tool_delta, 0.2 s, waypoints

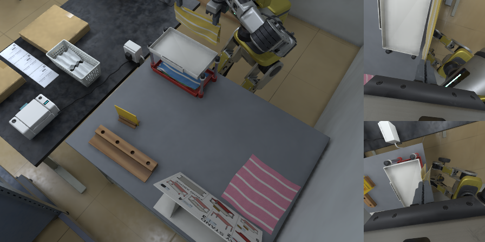R -16 895 1051, 0 100 0, 59 0 81, 2. L 142 895 936, 0 100 0, 59 0 81, 3. Base. Camera 1236, -1 89 45, 100 1 0

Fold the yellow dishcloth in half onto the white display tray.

R500500500500500500498 L500500500500500500503 B500500500
